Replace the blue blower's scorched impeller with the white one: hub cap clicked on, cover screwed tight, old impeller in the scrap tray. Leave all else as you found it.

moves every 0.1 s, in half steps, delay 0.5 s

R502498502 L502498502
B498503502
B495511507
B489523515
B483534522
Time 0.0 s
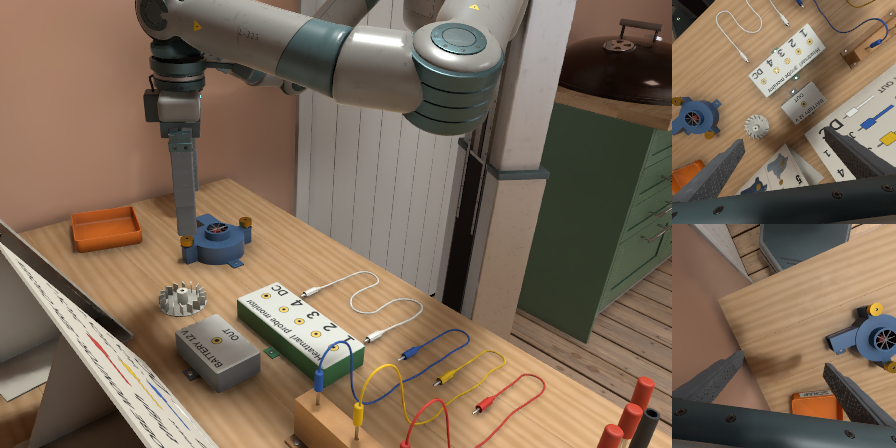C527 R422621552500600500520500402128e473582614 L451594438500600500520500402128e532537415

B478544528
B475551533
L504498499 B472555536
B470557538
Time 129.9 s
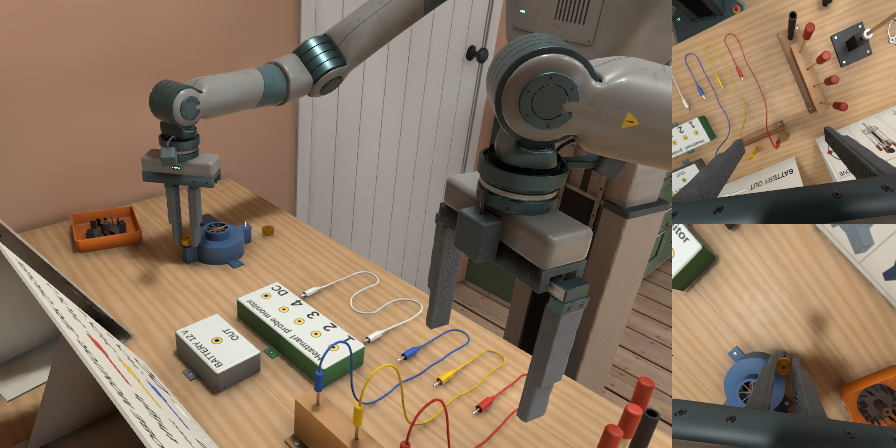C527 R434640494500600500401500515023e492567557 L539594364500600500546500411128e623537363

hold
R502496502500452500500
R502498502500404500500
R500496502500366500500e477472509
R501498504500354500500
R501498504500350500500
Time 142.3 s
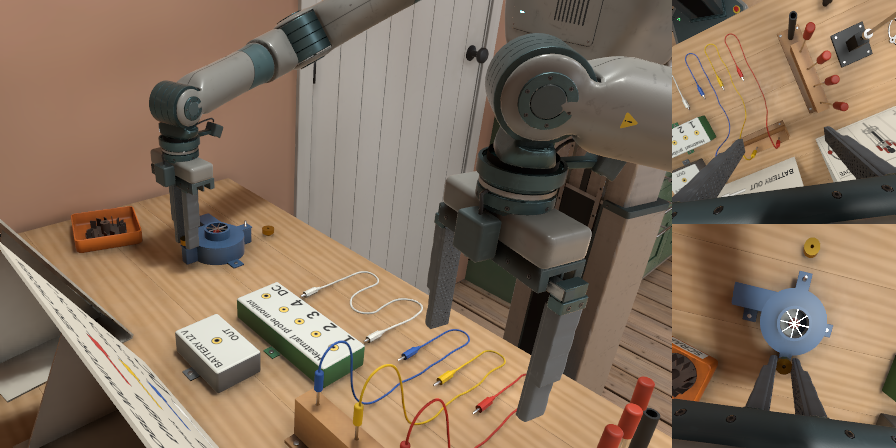C527 R434640494500600500558500419023e483556562 L539594364500600500546500411128e623537363

R500498502500652500500
R500498502500652500500
R500498502500652500500e518520480
R502498502500652500500
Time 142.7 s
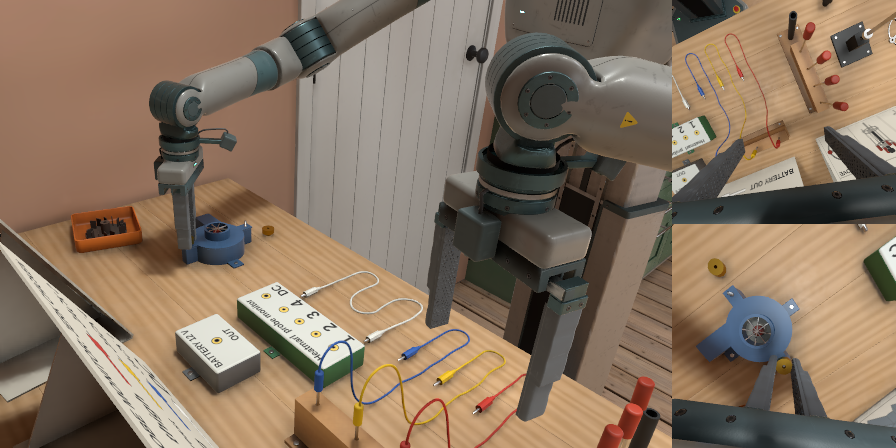C527 R434640494500600500476500403023e486560561 L539594364500600500546500411128e623537363

R502498502500644500500
R502498502500604500500
R502498502500558500513
hold
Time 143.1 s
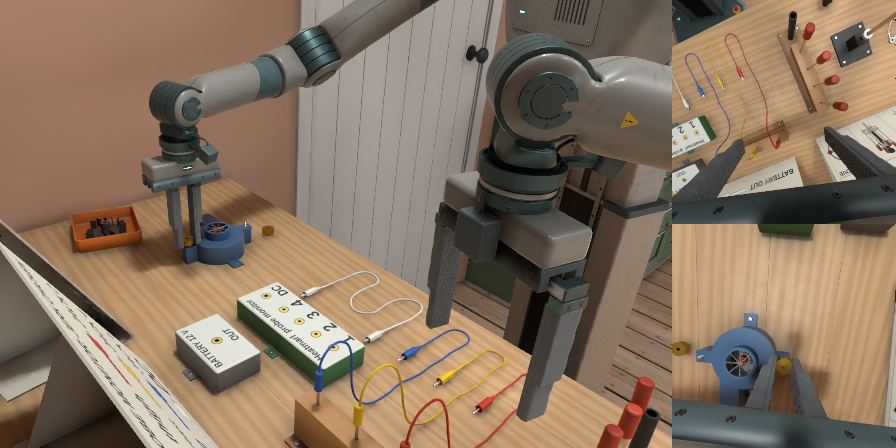C527 R434640494500600500416500445023e488563560 L539594364500600500546500411128e623537363

hold
R501500504
R501500504
hold
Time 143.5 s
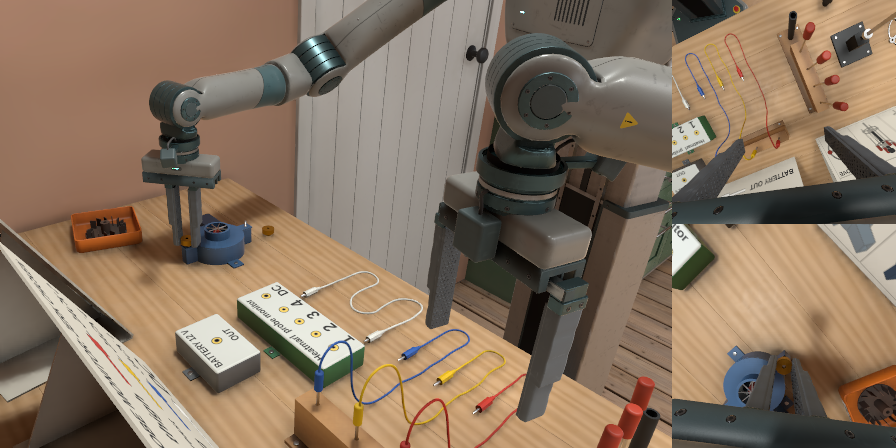C527 R434640494500600500401500515023e491567557 L539594364500600500546500411128e623537363

hold
R502498504500452500500
R502498504500404500500e483478506
R501496504500366500500
R500498502500354500500
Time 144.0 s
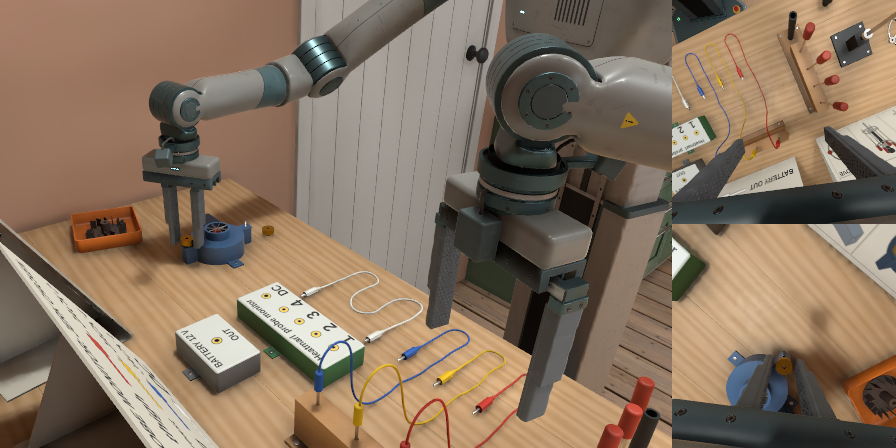C527 R434640494500600500402500521036e492567557 L539594364500600500546500411128e623537363

R500498502500350500500
R500498502500350500500
R501496504500348498500e480470503
R502496502500348498500
R502498504500348498500
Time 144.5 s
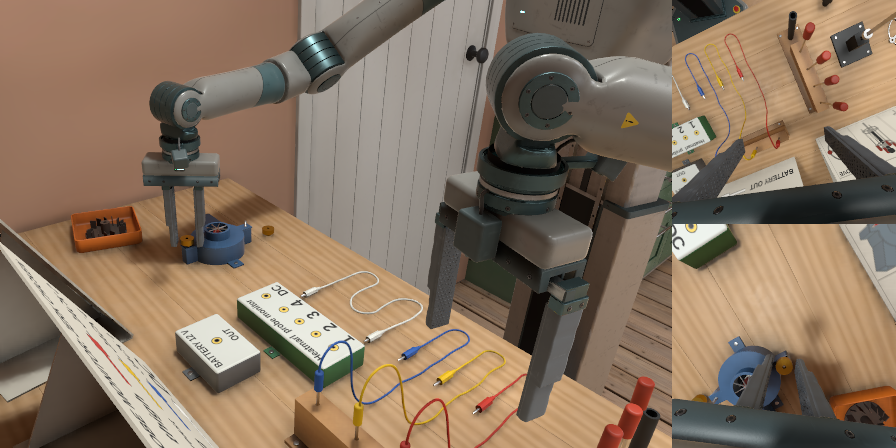C527 R434640494500600500402500480036e490565558 L539594364500600500546500411128e623537363

R502498504498348500500
R502498502498348500500e480472501
R500498502500348500500
R500496502500348500500
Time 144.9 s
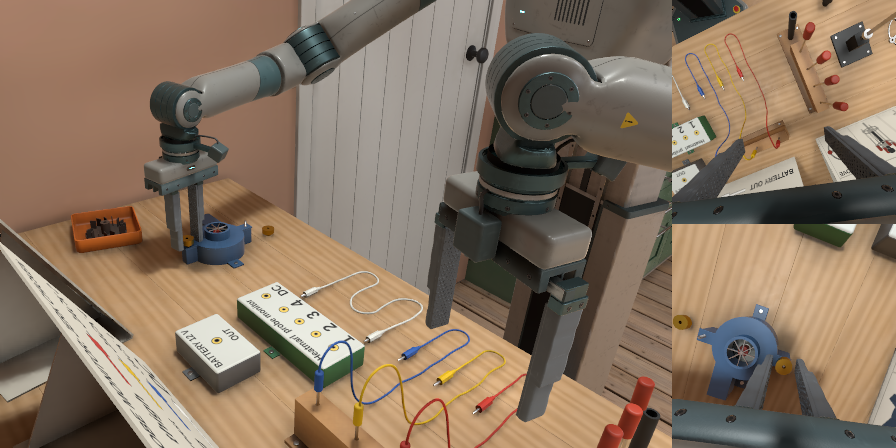C527 R434640494499600501450500413036e487561560 L539594364500600500546500411128e623537363

R501498504500350500500
R502496502500350500500
R502498504500348500500
R502498502500348500500
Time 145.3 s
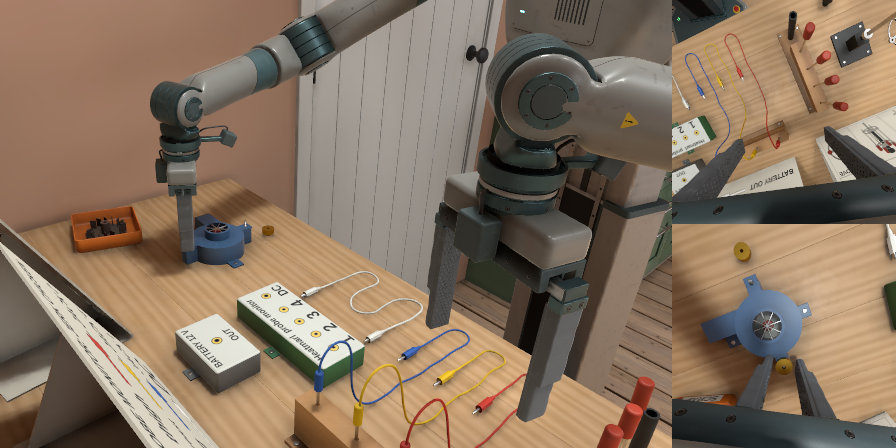C527 R434640494500600500544500410036e483556562 L539594364500600500546500411128e623537363

R500498502500348500500
R500498502500348500500e489476489
R502498504500348500500
R501496504500348500500
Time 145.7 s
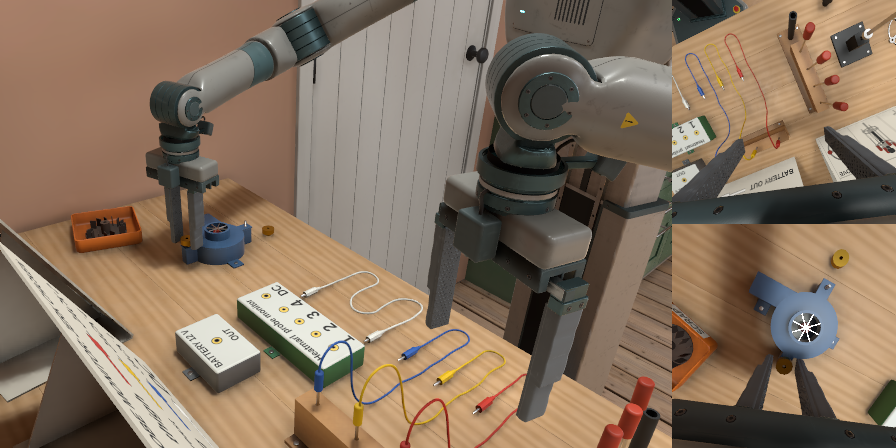C527 R434640494500600500593500464036e482553563 L539594364500600500546500411128e623537363

R501498504500348500500
R500498502500348500500
R500496502500348500500
R502496504500348500500
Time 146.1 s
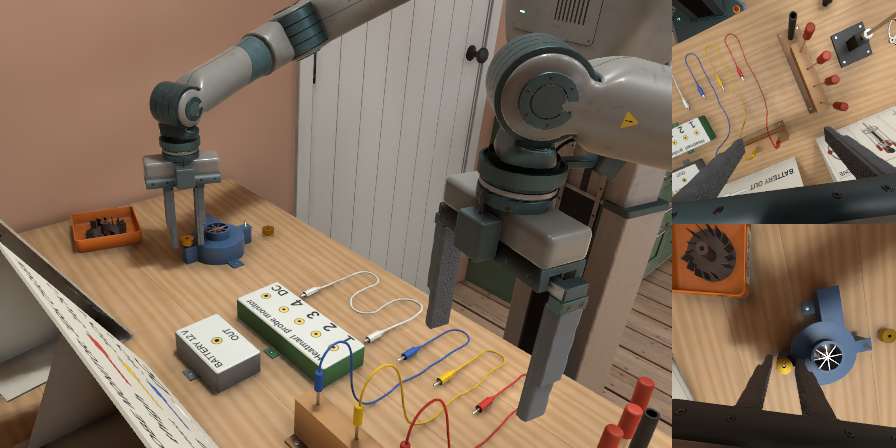C527 R434640494500600500583500556036e480549563 L539594364500600500546500411128e623537363

R502498504500356500500e493484493
R502498504500396500500
R500498502498442500464
R502498502
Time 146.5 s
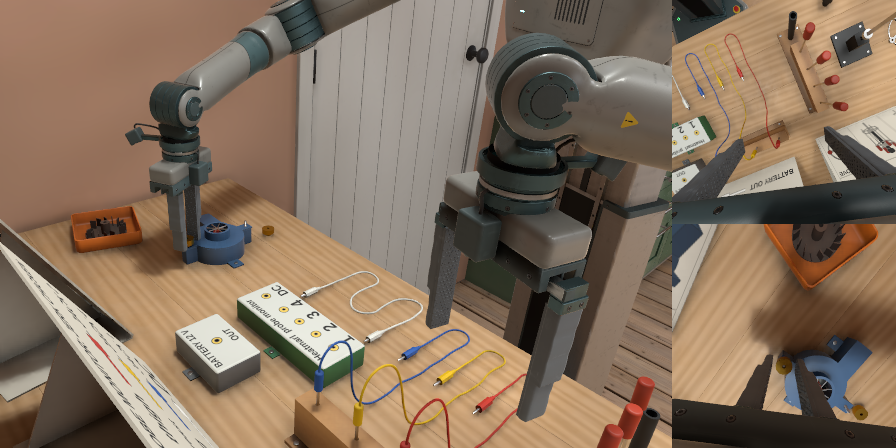C527 R434640494500600500511500599036e478547562 L539594364500600500546500411128e623537363

hold
hold
hold
hold
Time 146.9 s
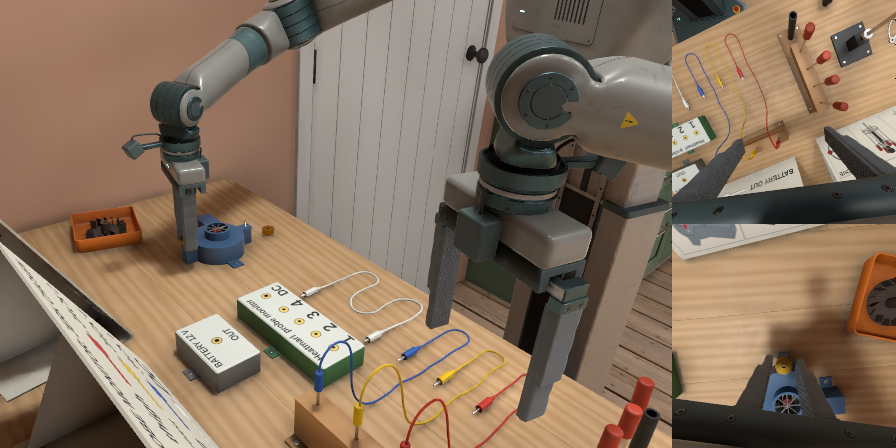C527 R434640494500600501442499581033e477544563 L539594364500600500546500411128e623537363

R502498502500548500500
R502498502500594500500
R502498502500632500500
R500498502500644500500e507514489
R500498502500648500500
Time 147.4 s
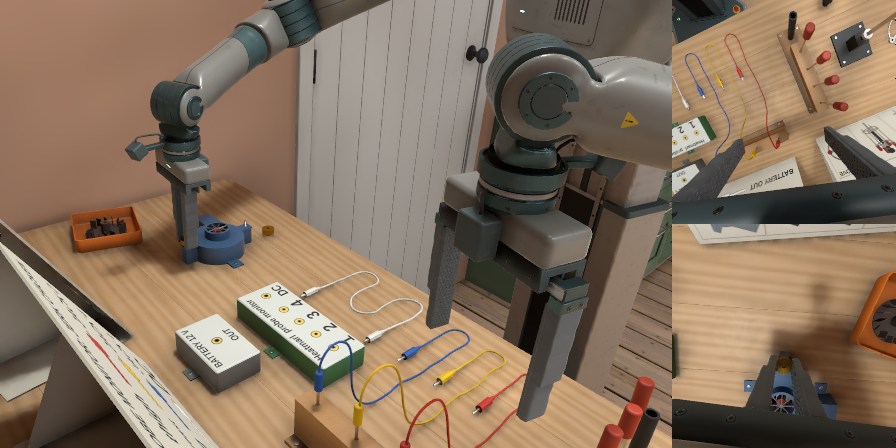C527 R434640494500600500438500578023e477544563 L539594364500600500546500411128e623537363

R500498502500650500500
R500498502500650500500
R500498502500650500500e509514491
R500498502500648500500
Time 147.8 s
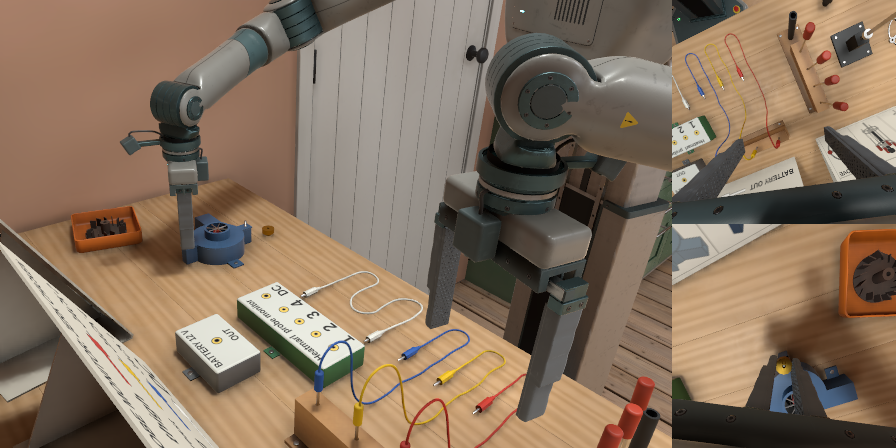C527 R434640494500600500494500600023e478547563 L538594364500600500546500411128e623537363

R500498502500648500500
R501498504500650500500
R502498504500654500500
R502498502500656500500e513518488
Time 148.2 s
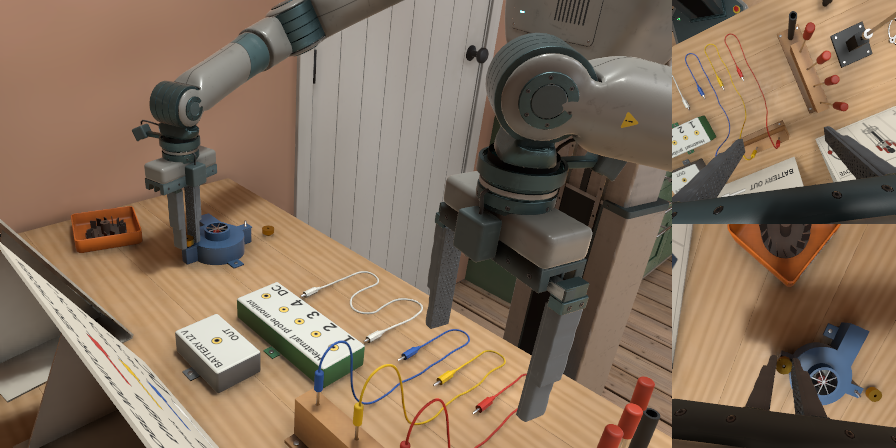C527 R434640494500600500570500571023e479549563 L539594364500600500546500411128e623537363

R502498502500656500500
R502498502500656500500
R502498502500656500500
R502498502500656500500e515520488
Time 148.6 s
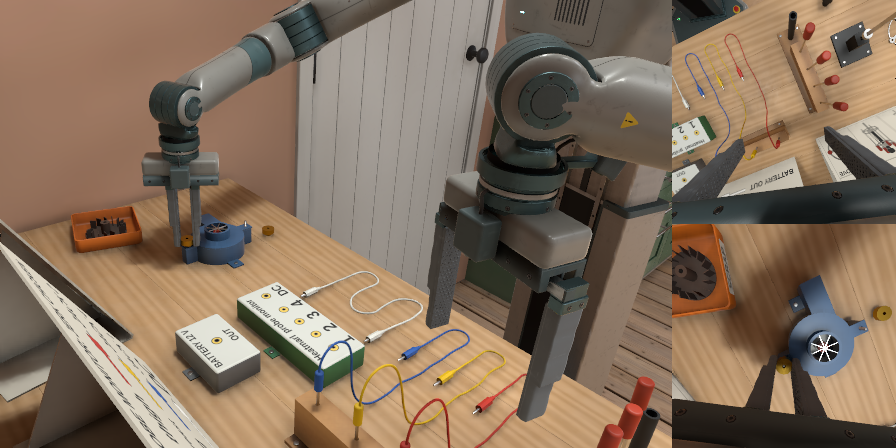C527 R434640494500600500600500505023e481551563 L539594364500600500546500411128e623537363

R502498502500658500500
R502498502500658500500
R502498502500658500500
R502498502500656500500e516520484
